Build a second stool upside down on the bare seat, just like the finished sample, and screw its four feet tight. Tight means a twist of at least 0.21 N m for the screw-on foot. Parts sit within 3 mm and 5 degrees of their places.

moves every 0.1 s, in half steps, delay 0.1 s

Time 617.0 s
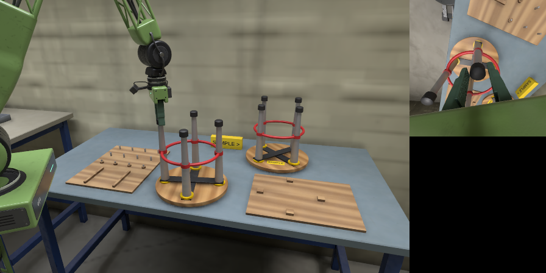C521 R461584491501600500453500589038e417418462

R502500499500422500500
R500500500500420500500
R500500500500420500500
R500500500500422500500
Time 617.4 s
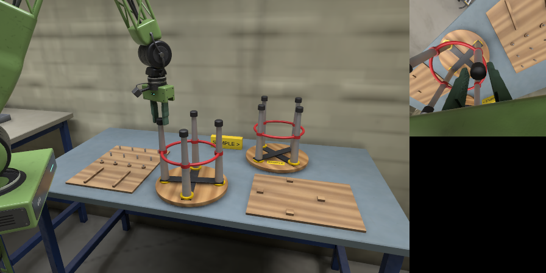C521 R461584491501600500411500545038e417418462

R500500500500422500500
R500500500500422500500
R500500500500422500500
R500500500500422500500
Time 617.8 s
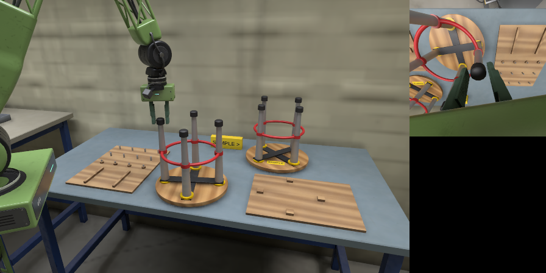C521 R461584491500600501400500494038e417418462

R500500500500422500500
R500500500500422500500
R500500500500422500500
R500500500500422500500
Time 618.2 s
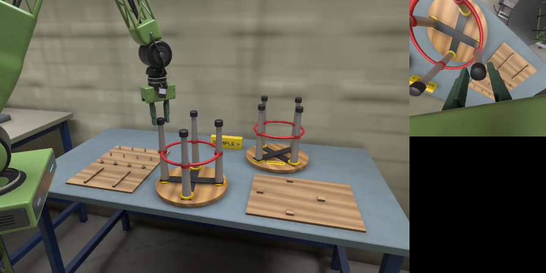C521 R461584491500600501421500438038e417418462

R500500500500422500500
R498500501500422500500
R498500501500420500500
R500500500500420500500
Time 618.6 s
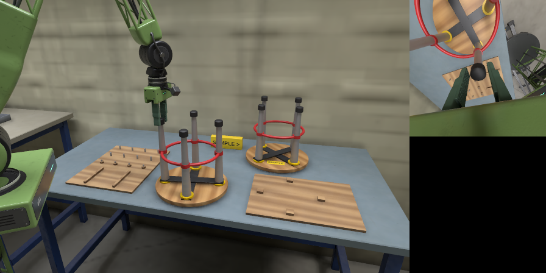C521 R461584491499600500471500404038e417418462

R502500499500422500500
R500500500500438500500
R500500500502470499500
R500500500502492499500
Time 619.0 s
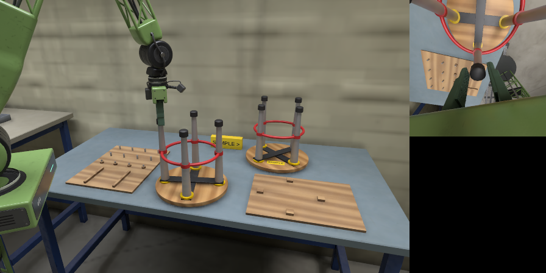C521 R461584491499600500527500404038e417418462

hold
hold
hold
R500500500500500500486
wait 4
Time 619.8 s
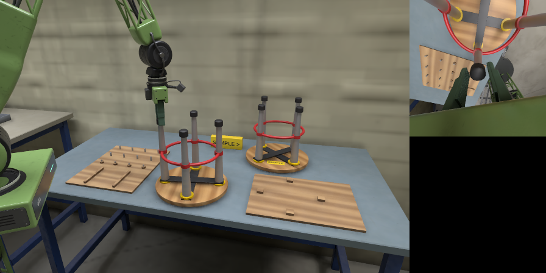C521 R461584491500600501530501405038e417418462

hold
hold
hold
R500500500500504500500
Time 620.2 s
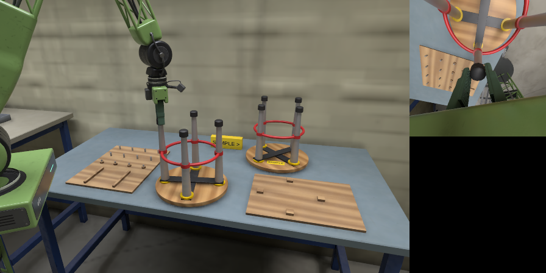C521 R461584491500600501530501405029e417418462

R500500500500532500492
R500500500500562500500
R500500500498576501500
R500500500498578501500
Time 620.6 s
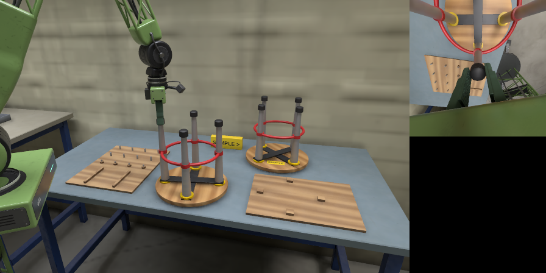C521 R461584491500600501498501400029e417418462

R500500500500578500500
R500500500500578500500
R501500502500578500500
R501500502500578500500
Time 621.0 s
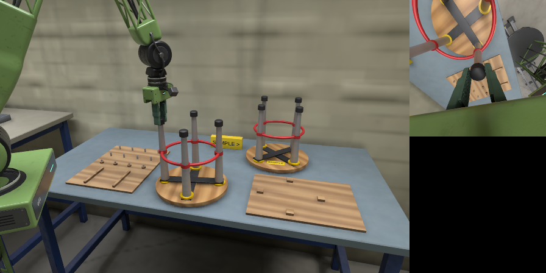C521 R461584491500600501442501419029e417418462

R501500502500578500500
R501500502500580500500
R501500502500580500500
R501500502500578500500
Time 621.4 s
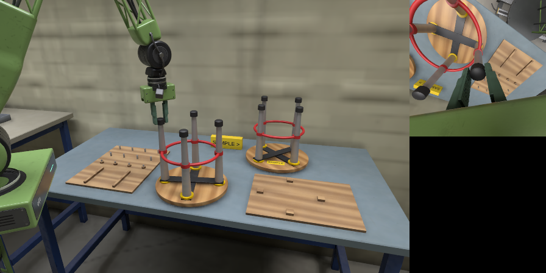C521 R461584491501600501406501467029e417418462

R501500502500578500500
R501500502500578500500
R501500502501578502500
R502500501501580502500
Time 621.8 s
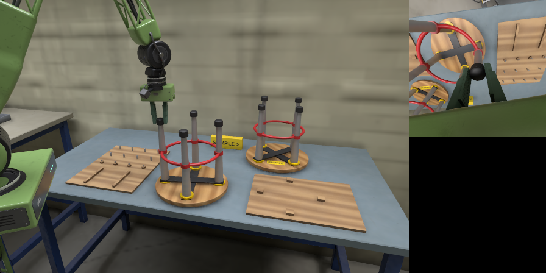C521 R461584491501600500404501527029e417418462

R502500501500580500500
R502500501500578500500
R502500501500578500500
R502500501500578500500
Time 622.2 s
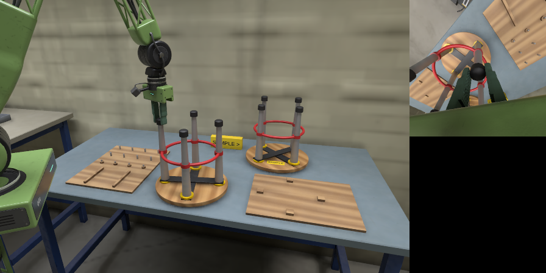C521 R461584491500600500436501577029e417418462

R502500501500578500500
R502500501500578500500
R502500501500578500500
R502500499500580500500
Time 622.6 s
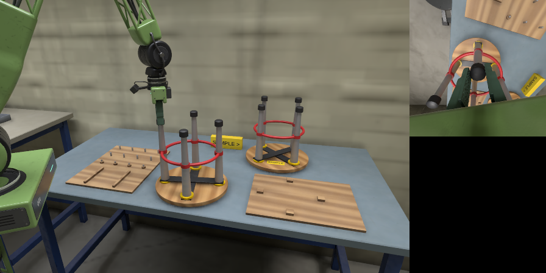C521 R461584491500600499484501599029e417418462

R502500499500580500500
R502500499500578500500
R502500499500578500500
R502500499500580500500
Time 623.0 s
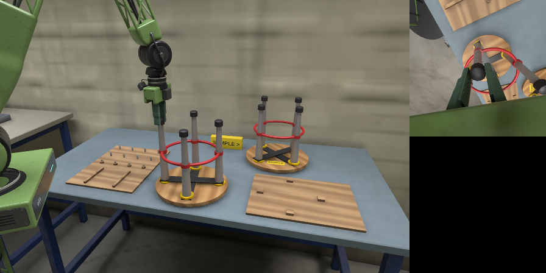C521 R461584491500600500544500590029e417418462

R502500499500582500500
R502500499500582500500
R502500499500582500500
R502500499500582500500
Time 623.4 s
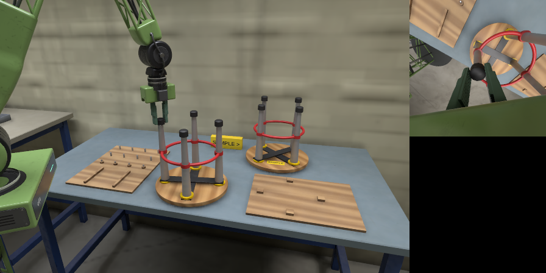C521 R461584491500600500588500547029e417418462

R502500499498582501500
R502500499498582501500
R500500500500580500500
R500500500500580500500
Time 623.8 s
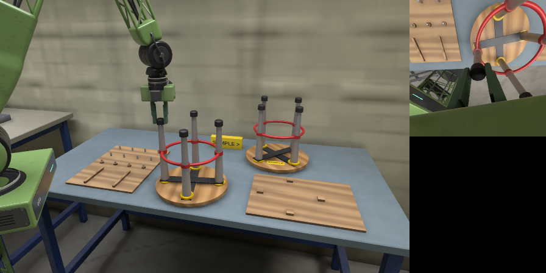C521 R461584491500600500599500486029e417418462

R500500500500580500500
R500500500500564500515
R500500500500530500510
R500500500500508500500
